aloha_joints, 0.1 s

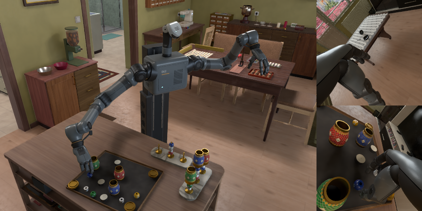R joints -14 54 32 80 75 -66 -38, 392 -686 64, 0 0 -100, 100 7 0, 24, tips 17 18 123, 26 74 125, 6 44 75, -13 40 67. L joints 0 76 47 120 85 -103 20, 422 462 445, 0 0 -100, -100 0 0, 96, tips 17 13 122, 29 -106 123, 6 -107 125, -18 -107 121. Torso joints 676. Camera 1442 -857 1020, -76 43 -49, 49 87 2
[-0.008, 1.335, 0.827, 2.099, 1.488, -1.801, 0.357, 1.00, 0.017, 0.013, 0.122, 0.029, -0.106, 0.123, 0.006, -0.107, 0.125, -0.018, -0.107, 0.121, -0.251, 0.939, 0.550, 1.394, 1.318, -1.150, -0.667, 0.25, 0.017, 0.018, 0.123, 0.026, 0.074, 0.125, 0.006, 0.044, 0.075, -0.013, 0.040, 0.067, 0.676]

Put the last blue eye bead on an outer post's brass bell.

[-0.008, 1.335, 0.827, 2.099, 1.488, -1.801, 0.357, 1.00, 0.017, 0.013, 0.122, 0.029, -0.106, 0.123, 0.006, -0.107, 0.125, -0.018, -0.107, 0.121, -0.248, 0.936, 0.545, 1.389, 1.315, -1.146, -0.670, 0.25, 0.017, 0.018, 0.123, 0.026, 0.074, 0.125, 0.006, 0.044, 0.074, -0.013, 0.040, 0.066, 0.676]
